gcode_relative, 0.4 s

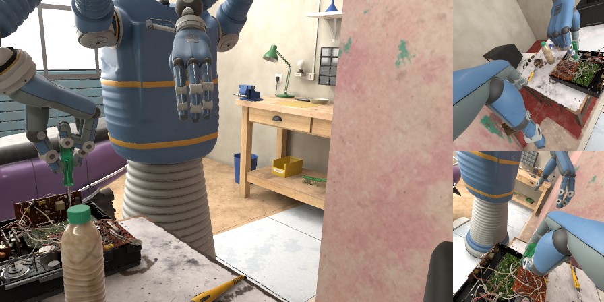R 506 -574 228, -19 6 -98, -5 100 7, 6, tips 25 54 197, 30 99 199, 11 71 102, -18 61 94. L 483 -237 318, 0 0 -100, -86 50 0, 154, tips 26 17 196, 37 -167 198, 7 -168 200, -22 -169 194. Camera 1344 -842 464, -72 64 -25, 66 75 2

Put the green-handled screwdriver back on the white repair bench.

T1 G91 G1 X-0.1 Y-0.3 Z0.0 A0.0 B0.0 C-0.5 S0.3
T2 G91 G1 X0.1 Y0.3 Z0.0
